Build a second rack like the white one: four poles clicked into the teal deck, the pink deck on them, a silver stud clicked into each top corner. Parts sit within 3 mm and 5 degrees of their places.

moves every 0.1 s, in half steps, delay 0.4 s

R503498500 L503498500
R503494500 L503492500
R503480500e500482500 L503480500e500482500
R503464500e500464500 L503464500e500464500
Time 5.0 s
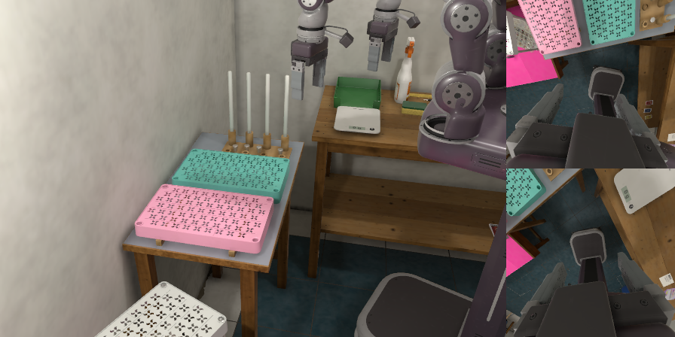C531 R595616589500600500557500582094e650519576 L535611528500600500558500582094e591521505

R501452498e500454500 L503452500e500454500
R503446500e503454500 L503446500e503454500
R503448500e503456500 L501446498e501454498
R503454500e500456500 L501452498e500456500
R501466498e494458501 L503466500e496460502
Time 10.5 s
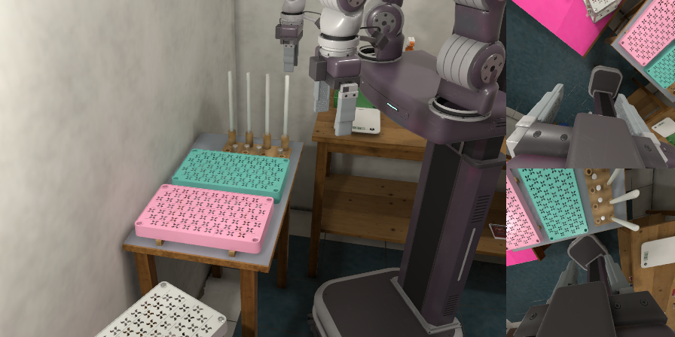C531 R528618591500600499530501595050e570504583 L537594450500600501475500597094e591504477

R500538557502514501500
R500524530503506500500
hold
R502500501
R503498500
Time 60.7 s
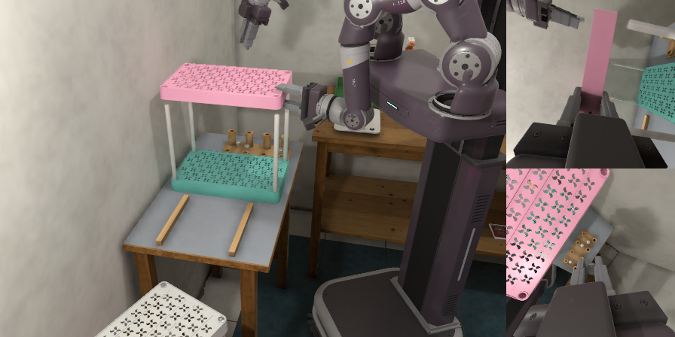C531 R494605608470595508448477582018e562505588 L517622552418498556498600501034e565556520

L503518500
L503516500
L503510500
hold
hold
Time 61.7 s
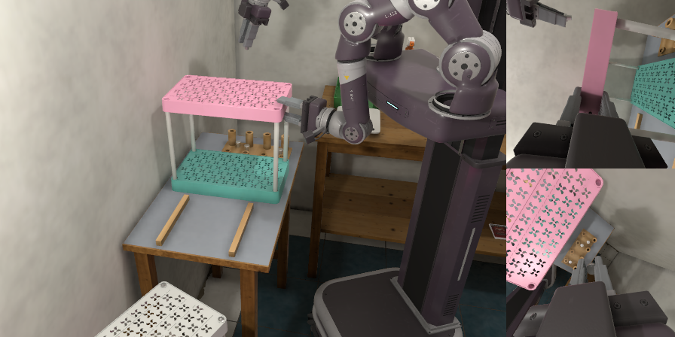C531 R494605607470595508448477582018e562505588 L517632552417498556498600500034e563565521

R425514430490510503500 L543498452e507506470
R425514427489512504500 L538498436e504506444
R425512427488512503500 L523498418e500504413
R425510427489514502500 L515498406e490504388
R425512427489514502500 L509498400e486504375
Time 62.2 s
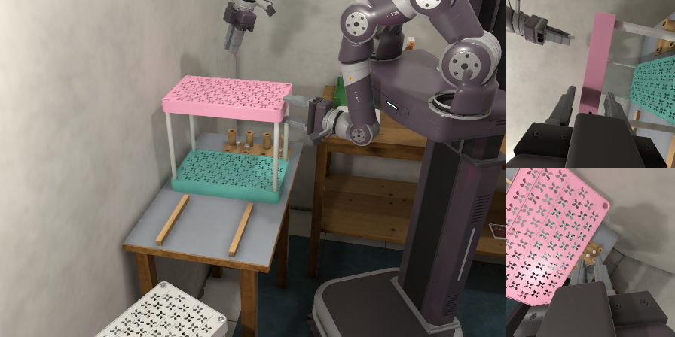C531 R481607596470595505452481585018e553508586 L522632548417499556498600500054e564565520

R422514427488516503500 L507498400502500501500e493504368
R424514429489518502500 L508498402
R424512429489518502500 L507498406
R425512430489518502500 L507498423
R426514432489520502500 L504498444
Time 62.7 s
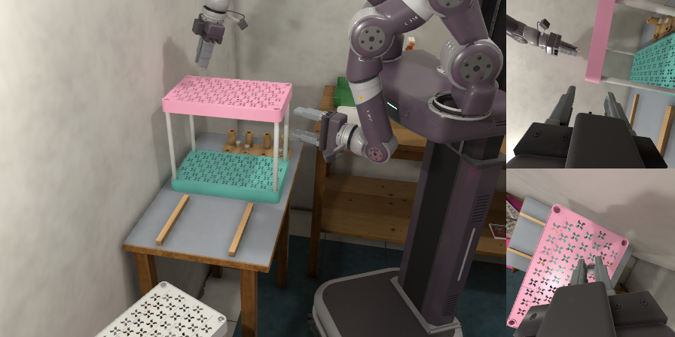C531 R460611577470595500463489592018e538518580 L527632525417499556498600500054e563566497

R439522445490516503500 L503498470
R457528461493512502500
R477518481
R494504495
hold
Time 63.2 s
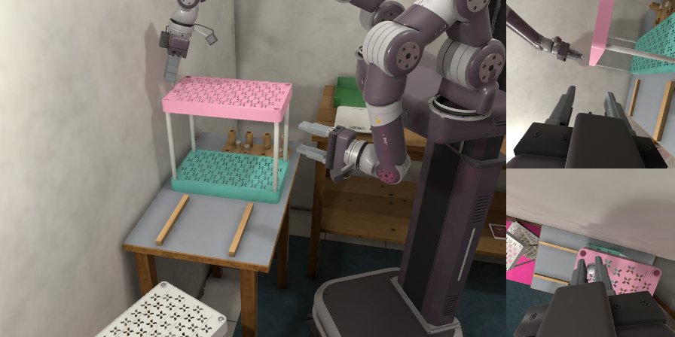C531 R440616559470595496480498598018e523535571 L528632504417498556498600500054e567565468

hold
R506508502
R510518503
R508522503
R506520502
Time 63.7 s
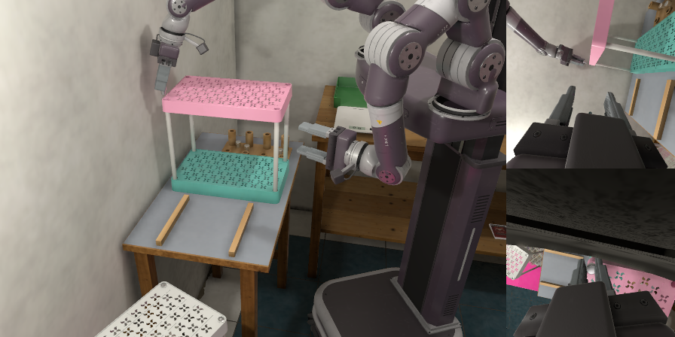C531 R436619555469595495483500599018e519543569 L528632504417498556498600500054e567565467

R504520501
R503518500
R500512500
hold
hold
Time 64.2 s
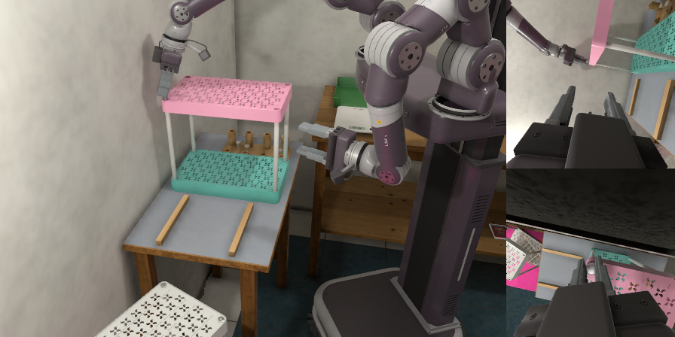C531 R437624555469595495483500599018e518544569 L528632504417498556498600500054e567565467

R502502501500500500514
hold
hold
hold
R503488500
R502474497
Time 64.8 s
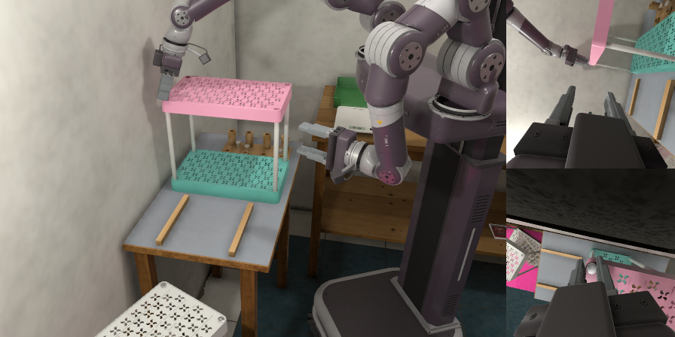C531 R437627555469595495483500599032e518545569 L528632504417498556498600500054e567565467

R502472487
R501484471
R501500468
R500512483
R501512496
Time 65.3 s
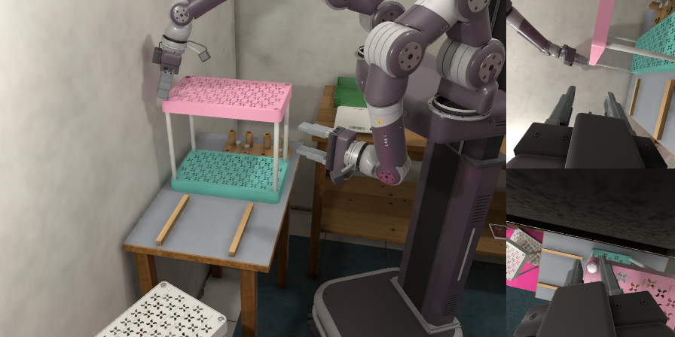C531 R437624555469595495483500599032e518545568 L528632504417498556498600500054e567565467

R502506501
hold
hold
hold
R502516501
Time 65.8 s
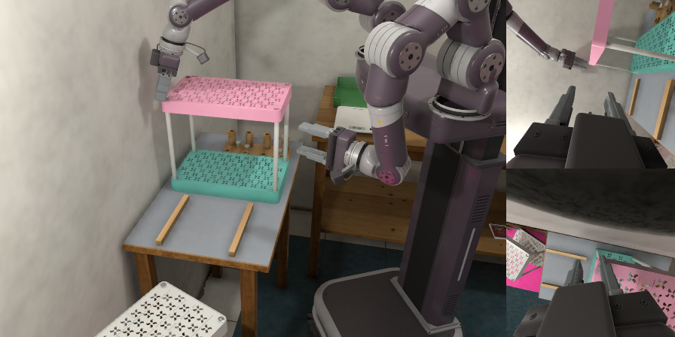C531 R436624550469595495483500599032e518546566 L528632504417498556498600500054e567565467

R503528502
R504538501
R504542501
R503544502
hold
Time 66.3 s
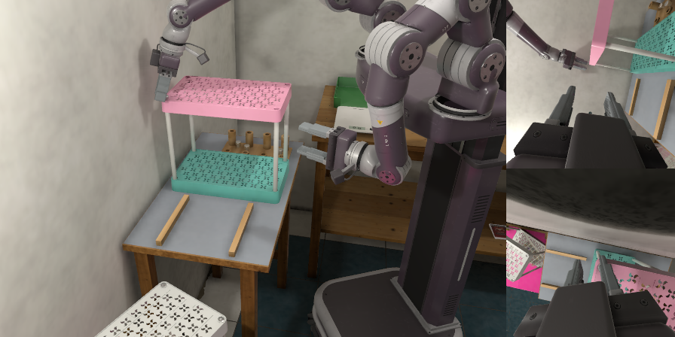C531 R436624550468595495483499599031e518546566 L528632504417498556498600500054e567565467

hold
R503512502
R506484505
R521466528496498495500
R544456555500494497500
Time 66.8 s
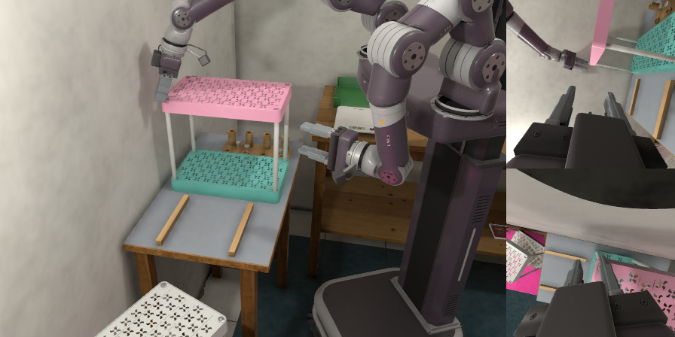C531 R436625550467594497483498599032e518547565 L529631504417498556497600500054e567566467

R564470575500490497500
R573486586501490496500
R571498590504492495500
R568502590504492495500
R568500590502492494500
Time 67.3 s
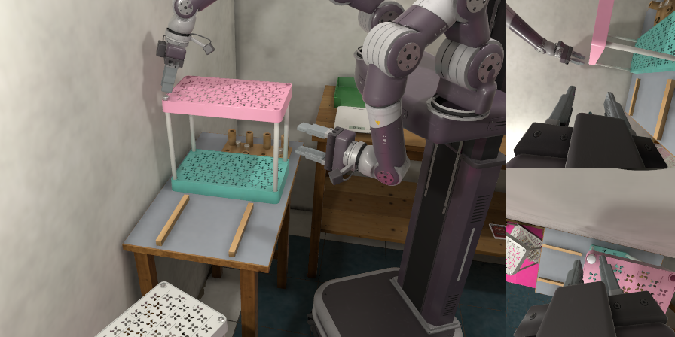C531 R442619557470595495480499598032e521539569 L528632504417498556498600500054e567565467

R569498591502494494500
R572498591502496497500
R572498591502496497500
R572498591
R572500591501498496500
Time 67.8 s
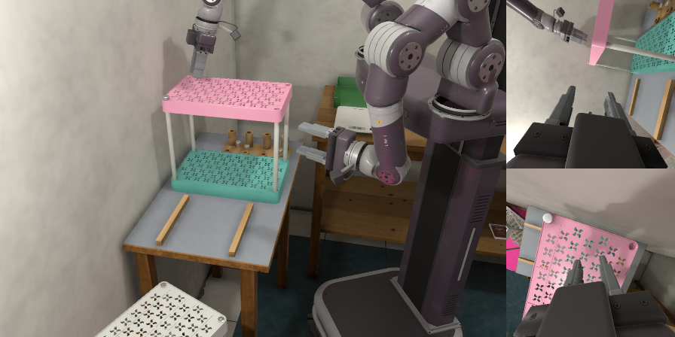C531 R460619581474596494473498596032e531525581 L528632504417498556498600500054e567565467

R573508586501498496500
R575520580501496496500
R576542561500490497500
R575562540501486498500
R568582516501482498500
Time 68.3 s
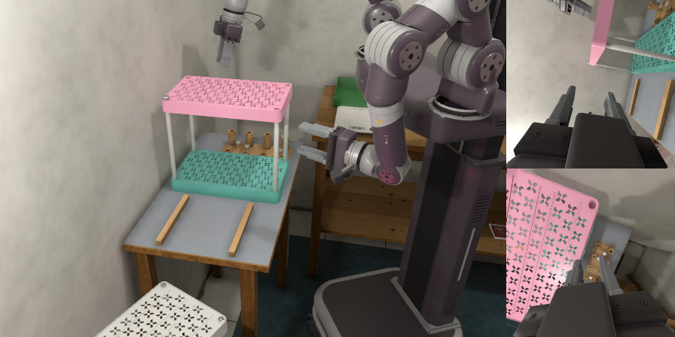C531 R478619605476597494470499595032e541518593 L528632504417498556498600500054e567565467

R560592497501478498500
R555594486500478500500
R553594482500478500500
R554596480500476500500
R551594481499476502500
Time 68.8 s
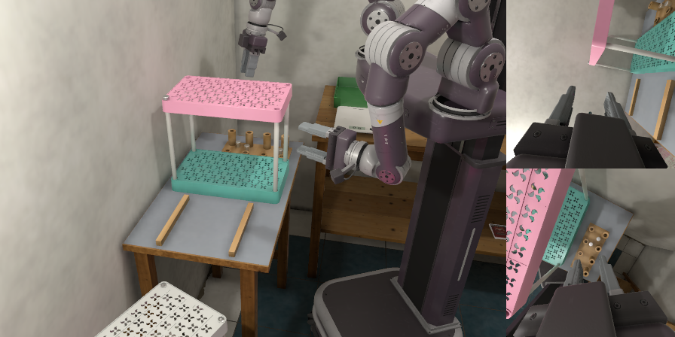C531 R496635616478597491459500591032e545520603 L528632504417498556498600500054e567565467

R551594481499478502500
R553594479499478502500
R551592481499476502500
R550590482499478502500
R541570485500484503500e513566502
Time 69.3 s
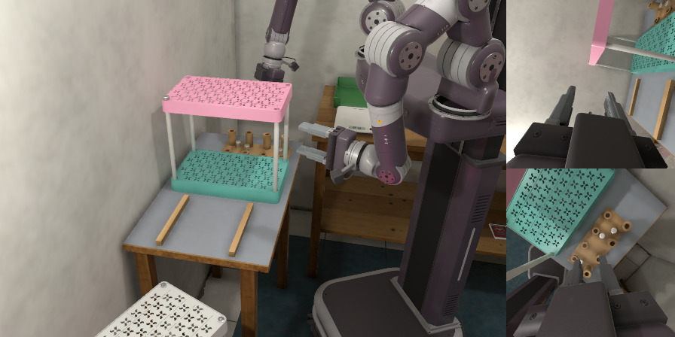C531 R509661611481597485441500581032e542538608 L528632504417498556498600500054e567565467

R530548487500488503500
R515524494
hold
hold
hold
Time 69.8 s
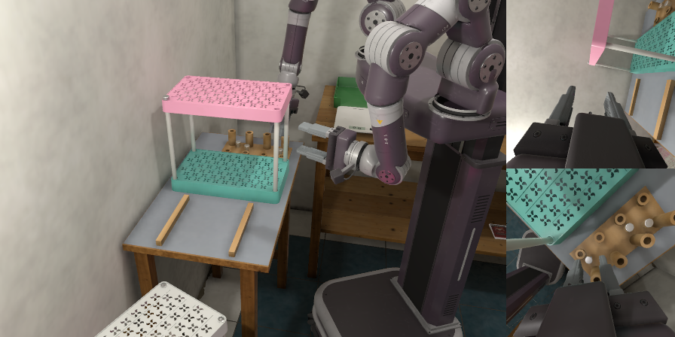C531 R521683607482597481427500569032e546559609 L528632504417499556498600500054e567565467

hold
hold
R500498500
hold
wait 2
R502530497500498500500
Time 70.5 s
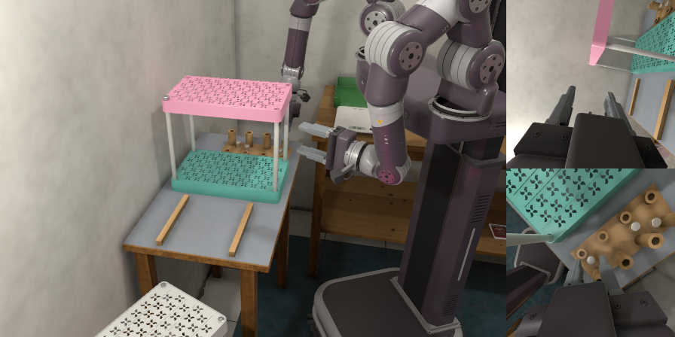C531 R522685607482597481426500567032e547562609 L528632504417498556498600500054e567565467

R503558492
R503562492
R502546497
R503524500
hold
hold
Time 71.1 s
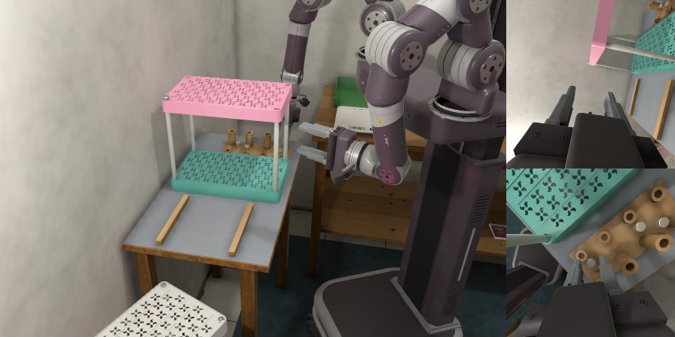C531 R522692606483597480425500567032e546569609 L528632504417498556498600500054e567565467

hold
R502472501
R500448500
R501440498
R504446498
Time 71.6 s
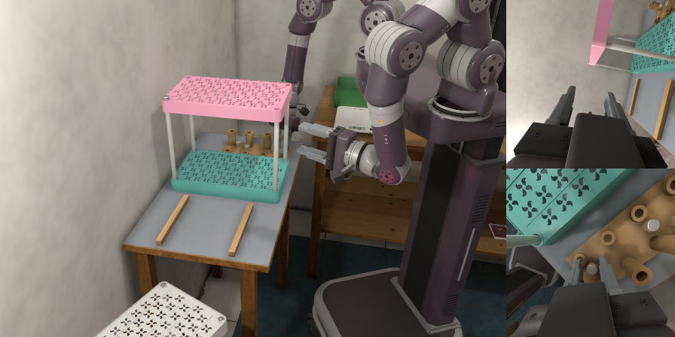C531 R522698605483597481425500567032e546575608 L528632504417498556498600500054e567565467

R503466500
R501486498
hold
hold
R502530501
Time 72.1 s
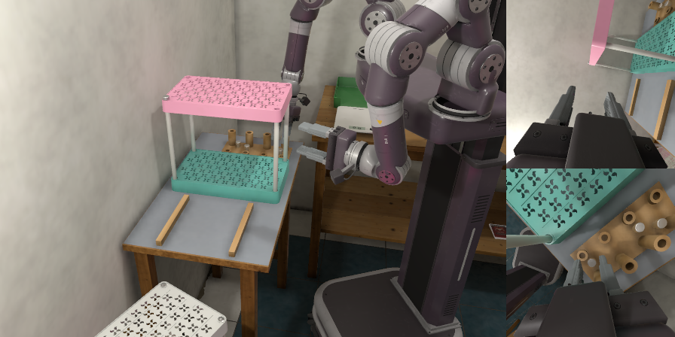C531 R522687606482597481426500567032e547564608 L528632504417498556498600500054e567565467

R502558501
R503560500
R500544500
R500524500
R503506500
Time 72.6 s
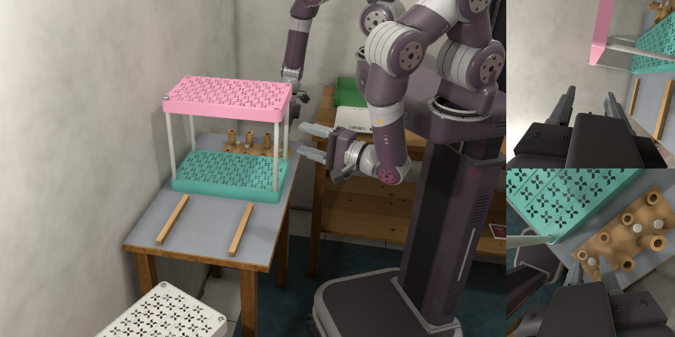C531 R522688606483597481425500567032e547565608 L528632504417498556498600500054e567565467

hold
hold
R500472500
R500446500
R504438498e500440500
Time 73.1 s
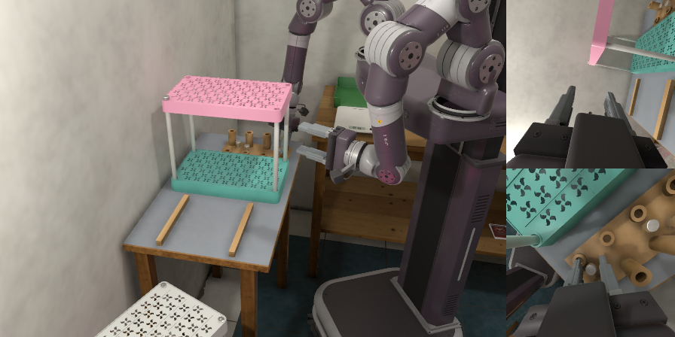C531 R522698606483597480425500567032e546575608 L528632504417499556498600500054e567565467

R504446498
R501466498
hold
hold
hold
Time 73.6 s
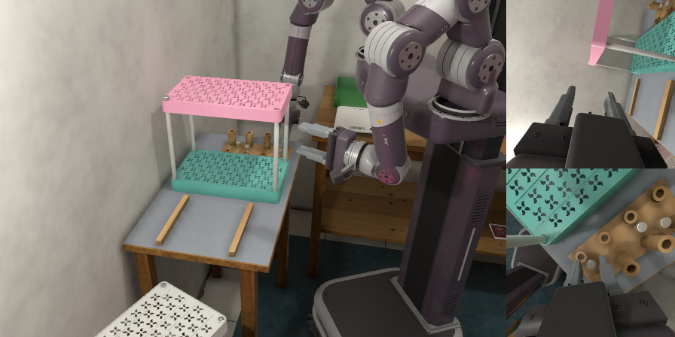C531 R522690606483597481426500567032e547567608 L528632504417498556498600500054e567565467

R503528500
R503558500
R503560500
R502546501
R502522501
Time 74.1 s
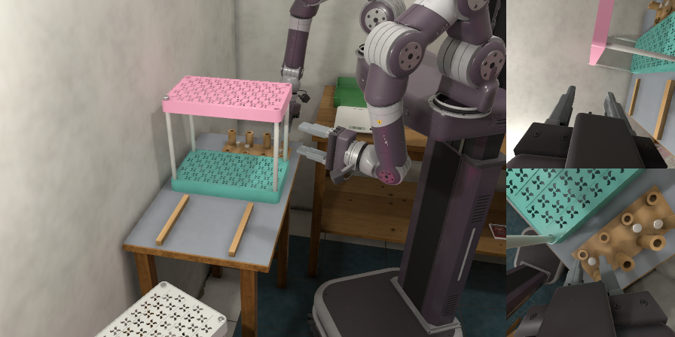C531 R522686606483597481425500567032e547563608 L528632504417498556498600500054e567565467

R503506500
hold
R501498498
R500494500
R500472500
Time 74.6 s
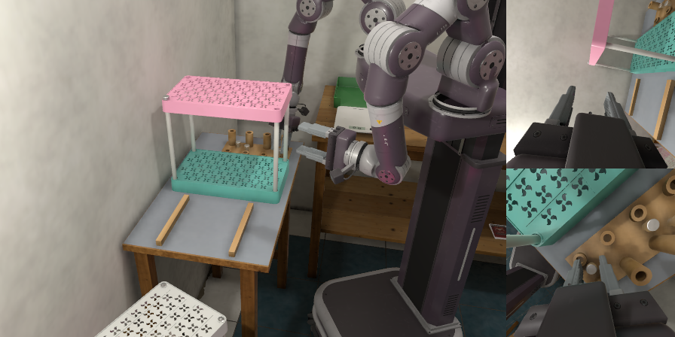C531 R522698606483597480425501567032e546575608 L528632504417499556498600500054e567565467

R503448500
R504440498
R504446498
R501466498
hold
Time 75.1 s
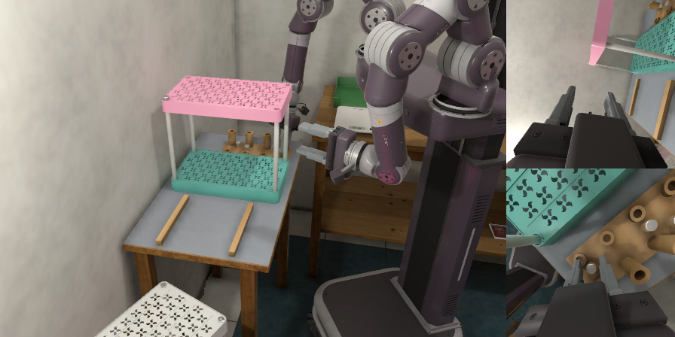C531 R522696606483597481426500567032e547573608 L528632504417498556498600500054e567565467

hold
hold
R503528500
R503558500
R503560500
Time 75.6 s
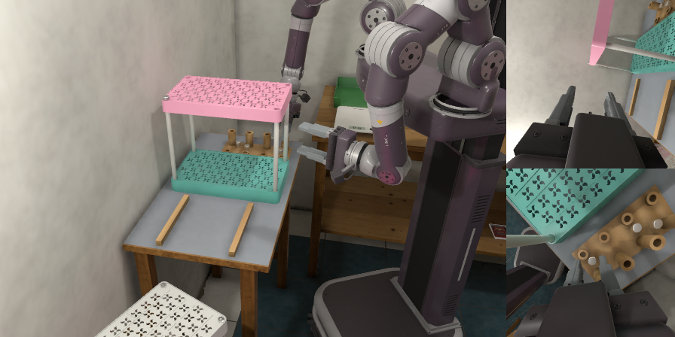C531 R522686606483597481426500567032e548563607 L528632504417498556498600500054e567565467

R500546500
R501524498
R503506500
hold
hold
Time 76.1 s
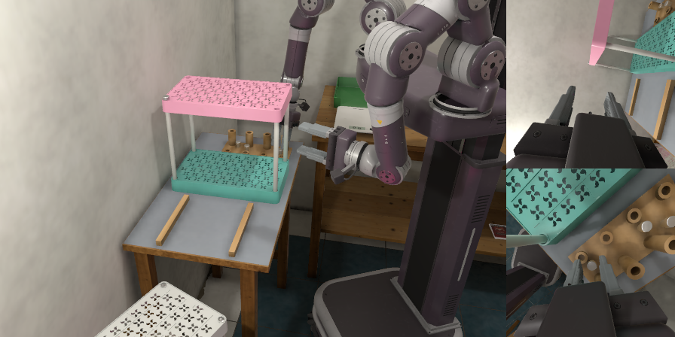C531 R522695606483597480425501567032e547572608 L528632504417499556498600500054e567565467

R501498498500500500469
hold
hold
hold
R503492500
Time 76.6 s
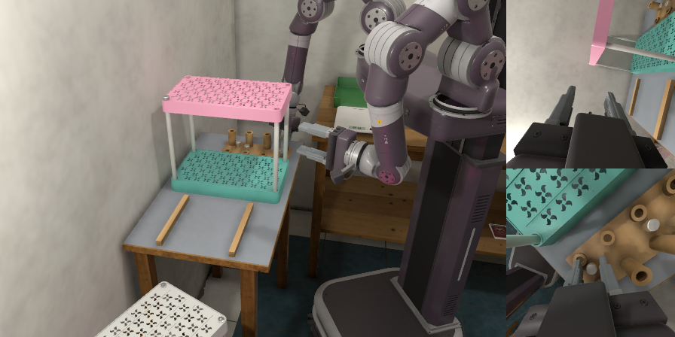C531 R522698606483597481425500567032e547575608 L528632504417498556498600500054e567565467

R502466501
R500434500
R493408502500504500500
R486398505500510497500
R472398511500518497500
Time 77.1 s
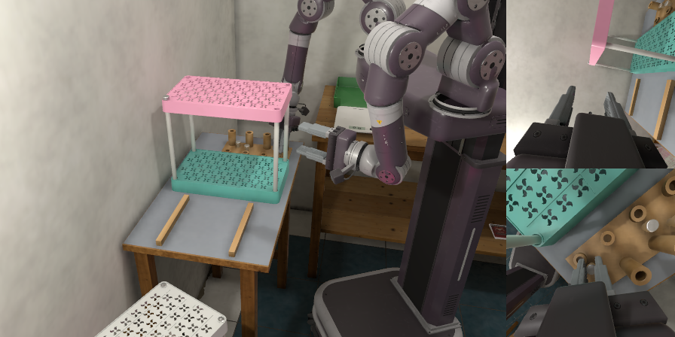C531 R522697606483597481425500567018e547575608 L528632504417498556498600500054e567565467

R458402516500524497500
R451402519501528496500
R451402519501530496500
R449400519501532498500
R451402519501532498500
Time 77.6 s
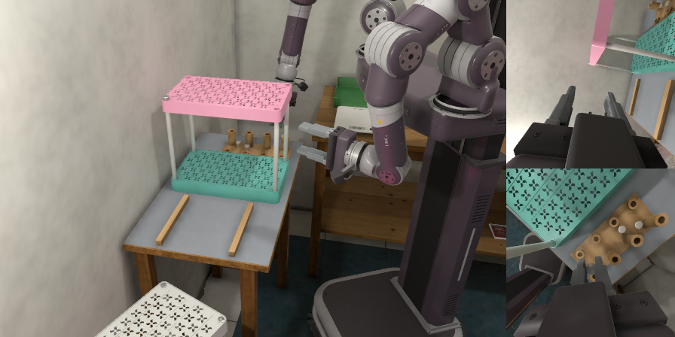C531 R517673608482597483433500574018e547553607 L528632504417498556498600500054e567566467

R451402519501530498500
R451404519501530498500
R450404520501530498500
R447404518500532500500
R440412510500530500500
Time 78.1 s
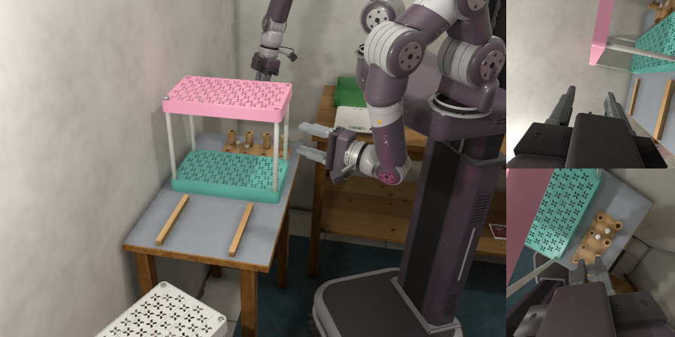C531 R504647613480598490456500590018e543530605 L528632504417498556498600500054e567565467

R427422501502530501500
R412446485502526501500
R404468469500522503500
R401486459499520504500
R402496455501518506500
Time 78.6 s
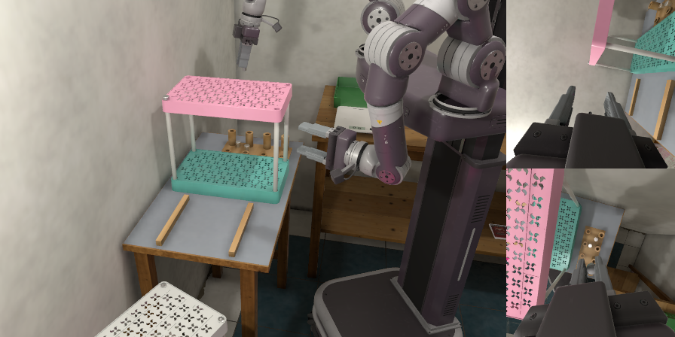C531 R488623617479598496482500598018e545517601 L528632504417498556498600500054e567565467

R403502453500518507500
R404502451500518507500
R417508458498516506500
R435512467498514506500
R464508481499508504500
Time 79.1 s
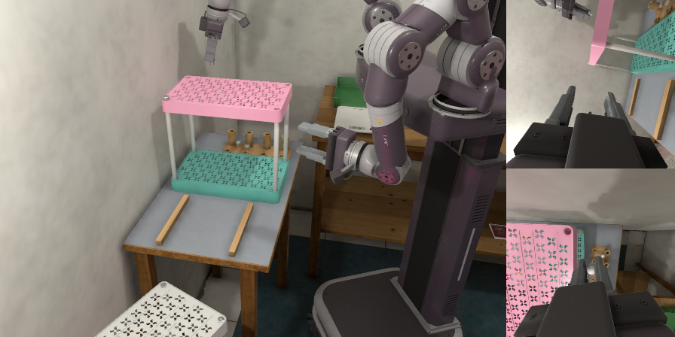C531 R462617608477597502502499600018e534523595 L528632504417499556498600500054e567565467

hold
hold
hold
hold
R500500500
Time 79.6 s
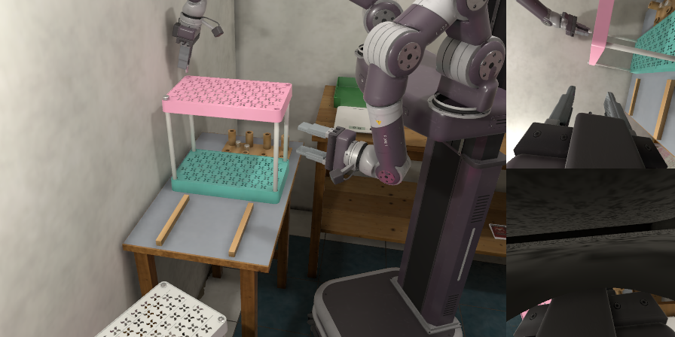C531 R446620600475597504514500599018e523535589 L528632504417499556498600500054e567565467

R503504500
R507510500
R510516500
R507522500
R503524500
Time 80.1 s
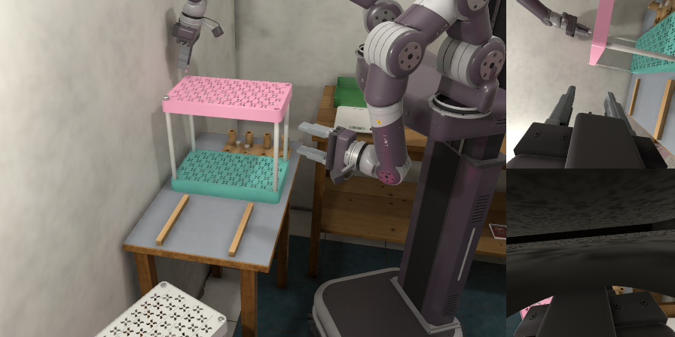C531 R446620600474597503513500599018e523535589 L528632504417498556498600500054e567565467

R501522498
R503514500
R503504500
hold
hold
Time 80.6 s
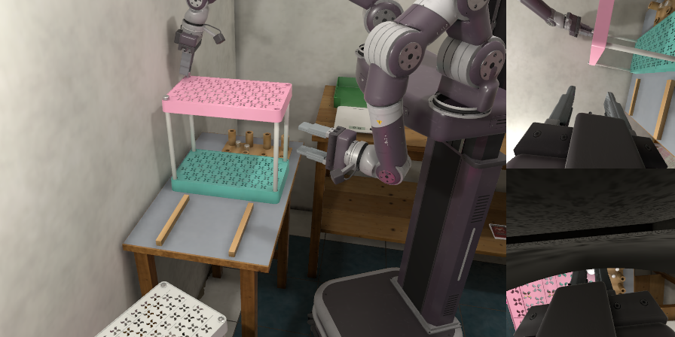C531 R446625600474597503513500599018e522537590 L528632504417498556498600500054e567565467

hold
R503500500500500500514
hold
hold
hold
R501490498
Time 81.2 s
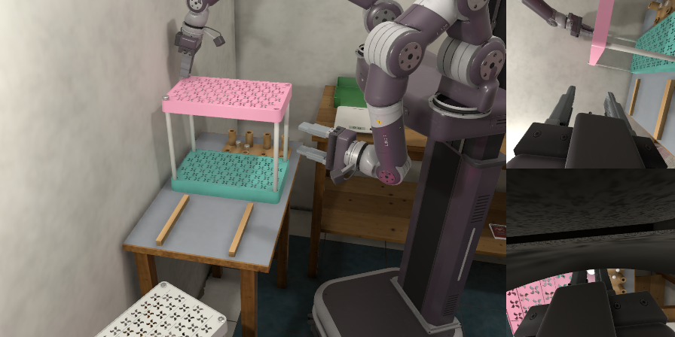C531 R446626600474597504513500599018e522537590 L528632504417498556498600500054e567565467

R501476496
R495474486
R490486473
R489502472
R493512482
R500512497
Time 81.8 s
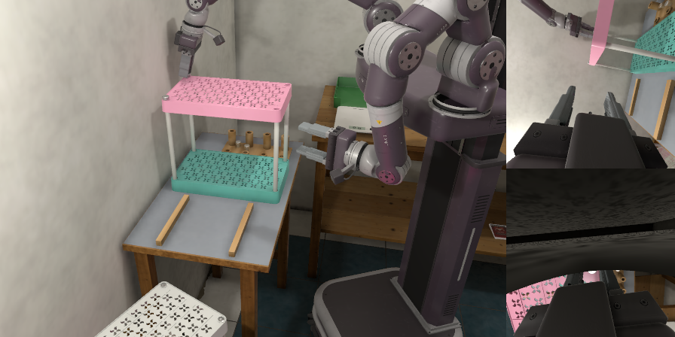C531 R446625600474597503513500599032e522537590 L528632504417498556498600500054e567565467

hold
hold
hold
R503518500
R503528500
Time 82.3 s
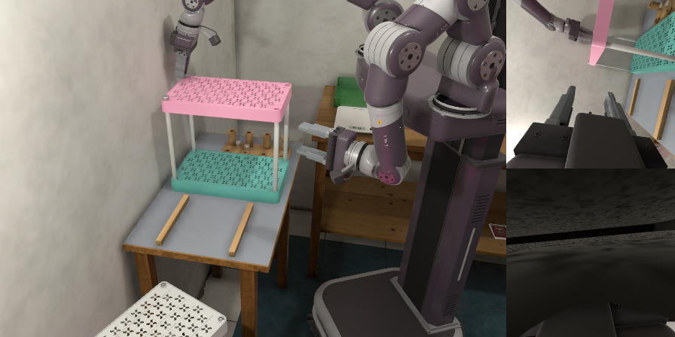C531 R444624595474597504513500599032e521538587 L528632504417498556498600500054e567565467

R504536501
R504542501
R504542501
hold
hold
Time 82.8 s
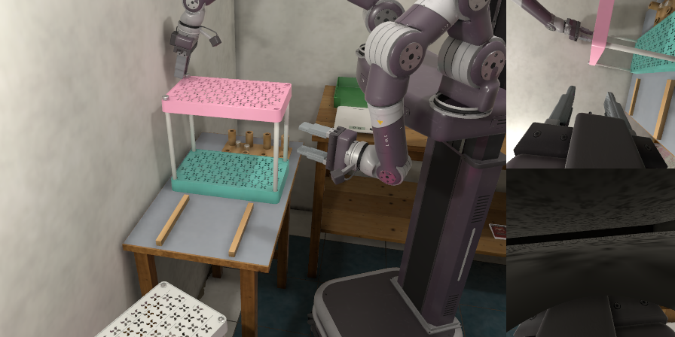C531 R444625595473596504513499599032e521539587 L529631504417498556498600500054e567565467

R503514500
R505486504494502495500
R518470526494510495500
R540458550494518495500
R562470568495526494500
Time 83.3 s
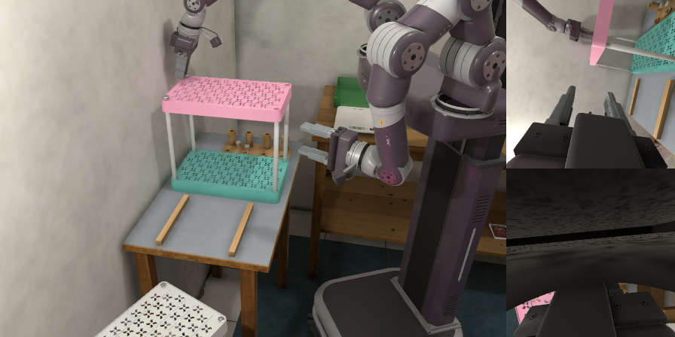C531 R444625595473596506513498599032e520539587 L529631504417498556498600500054e567566467

R571488580494530491500
R568504583496532489500
R567514582494534488500
R565534570494532488500 L500500500
R564556555496528489500
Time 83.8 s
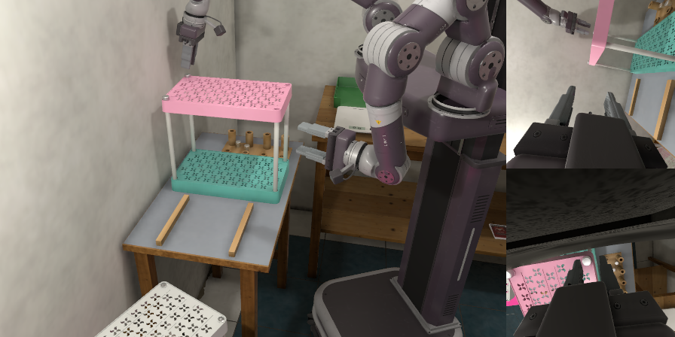C531 R451619604478597504525501597032e525532591 L528632504417498556498600500054e567565467

R553578532496522492500
R540592513498516493500
R532598501499510494500
R526598495498506496500
R528600493498506496500
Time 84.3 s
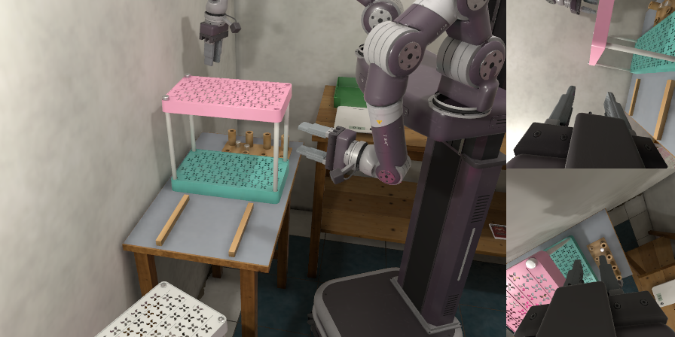C531 R468626624489599504552503586032e529531602 L528632504417498556498600500054e567565467

R528598493498508496500
R528598493498508496500
R526598492500506497500
R525596493500506497500
R525592493498506496500
